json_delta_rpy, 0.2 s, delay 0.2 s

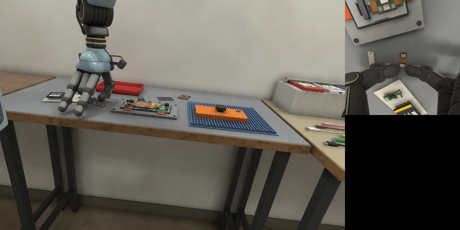R 562 -184 14, -2 1 -100, -85 53 2, 10, tips 0 -18 157, 30 117 164, 0 15 160, -30 116 165. Camera -128 -285 254, 90 -21 -37, -19 -98 10

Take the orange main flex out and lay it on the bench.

{"arm": {"position": {"x": -10.9, "y": -37.0, "z": 6.9}, "rotation": {"roll": 0.0, "pitch": 0.1, "yaw": 4.9}, "grip": 0.08, "thumb": {"thumb_x": 0.0, "thumb_y": -0.9, "thumb_z": 0.4}, "ring": {"ring_x": 0.0, "ring_y": 1.1, "ring_z": -0.7}}}
